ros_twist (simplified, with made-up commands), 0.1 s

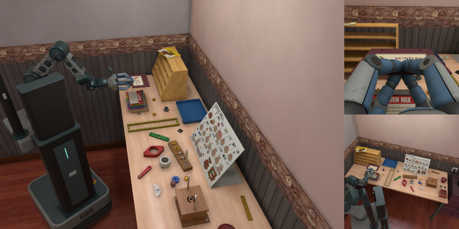R -133 -566 215, -51 -86 -6, -59 40 -70, 4, tips 0 -12 156, 11 0 157, 0 11 156, -11 0 156. Base. Camera -1490 356 1184, 57 -55 -61, -69 -73 1

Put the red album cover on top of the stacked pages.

twist: {linear: {x: 0.061, y: 0.135, z: -0.138}, angular: {x: 0.09, y: -0.02, z: -0.01}}
gripper: {position: 0.000}
thumb: {thumb_x: 0.000, thumb_y: 0.000, thumb_z: 0.000}
index: {index_x: 0.000, index_y: 0.000, index_z: 0.000}
middle: {middle_x: 0.000, middle_y: 0.000, middle_z: 0.000}
ring: {ring_x: 0.000, ring_y: 0.000, ring_z: 0.000}
cmd_vel: {linear: {x: 0.000, y: 0.000}, angular: {z: 0.00}}
